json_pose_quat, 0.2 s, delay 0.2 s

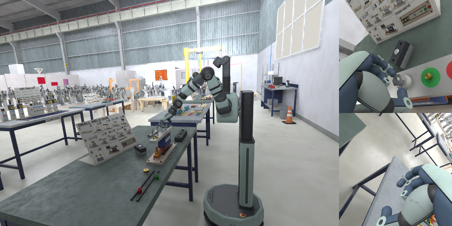R 509 -408 314, 0 0 -100, 98 -20 0, 26, tips 13 13 91, 13 66 91, 5 37 62, -8 34 55. L 473 378 166, 0 0 -100, -87 -49 0, 14, tips 14 -21 90, 14 -58 91, 5 -36 62, -8 -34 55. Base. Camera 54 1549 518, 31 -93 -19, -95 -30 -6
{"right": {"position": [0.509, -0.408, 0.314], "rotation": [0.002, 0.774, 0.633, 0.000], "gripper": 0.026, "thumb": [0.013, 0.013, 0.091], "index": [0.013, 0.066, 0.091], "middle": [0.005, 0.037, 0.062], "ring": [-0.008, 0.034, 0.055]}, "left": {"position": [0.473, 0.378, 0.166], "rotation": [0.002, 0.862, -0.506, 0.000], "gripper": 0.014, "thumb": [0.014, -0.021, 0.090], "index": [0.014, -0.058, 0.091], "middle": [0.005, -0.036, 0.062], "ring": [-0.008, -0.034, 0.055]}, "base": [0.000, 0.000, 0.000]}

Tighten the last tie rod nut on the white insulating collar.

{"right": {"position": [0.510, -0.409, 0.314], "thumb": [0.013, 0.012, 0.091], "ring": [-0.008, 0.034, 0.056]}, "left": {"position": [0.475, 0.376, 0.166], "rotation": [0.001, 0.995, -0.100, 0.003], "thumb": [0.014, -0.020, 0.090]}}
